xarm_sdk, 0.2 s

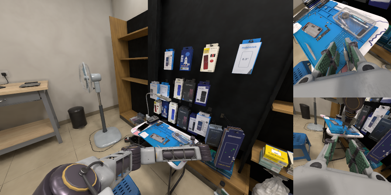R 532 29 90, 45 87 -21, 89 -46 0, 34. L 702 299 69, 43 62 -65, 83 -56 1, 28. Camera 89 68 692, 64 69 -33, 73 -68 0
right.set_servo_cartesian([532.3, 29.2, 89.9, 179.7, -78.1, 62.7])
right.set_gripper_position(261)
left.set_servo_cartesian([702.0, 299.1, 68.7, 178.8, -49.4, 56.7])
left.set_gripper_position(212)

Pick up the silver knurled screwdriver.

right.set_servo_cartesian([532.3, 29.3, 90.0, 179.6, -78.2, 62.8])
left.set_servo_cartesian([702.7, 293.5, 61.7, 178.5, -50.0, 55.9])
